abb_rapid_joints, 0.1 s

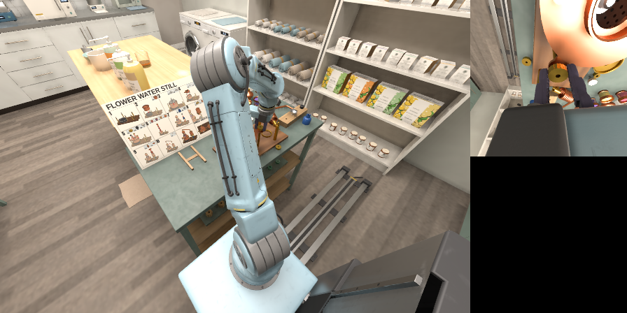R joints 12 35 -51 105 15 65 152, 387 -357 140, 1 0 -100, 92 39 1, 27. Torso joints 417. Base. Camera 0 134 643, 51 -43 -75, -65 -76 0
MoveAbsJ [12.3,35.1,-50.7,104.8,15.2,65.3,151.9], vmax, fine, tool0;
g_MoveTo 26.5;
Set_torso [417.4];
Set_base [0.0,0.0,0.0];

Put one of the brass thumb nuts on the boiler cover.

MoveAbsJ [7.2,38.8,-59.2,105.7,20.6,68.7,163.7], vmax, fine, tool0;
g_MoveTo 0.0;
Set_torso [418.4];
